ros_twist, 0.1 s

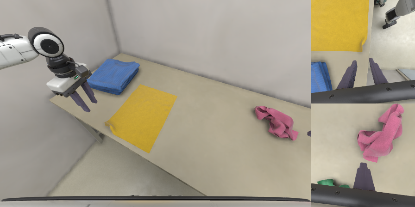R 368 -697 894, 2 -12 -99, 79 -61 9, 0. L 462 286 982, 0 0 -100, -96 28 0, 40. Base. Head 0 50. Camera 147 0 1367, 64 0 -77, 0 -100 0

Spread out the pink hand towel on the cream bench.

right_twist: {linear: {x: -0.011, y: -0.001, z: -0.002}, angular: {x: 0.00, y: 0.00, z: 0.00}}
right_gripper: {position: 0.001}
left_twist: {linear: {x: 0.000, y: 0.000, z: 0.000}, angular: {x: 0.00, y: 0.00, z: 0.00}}
left_gripper: {position: 0.040}
cmd_vel: {linear: {x: 0.000, y: 0.000}, angular: {z: 0.00}}
head: {pan: 0.00, tilt: 0.00}
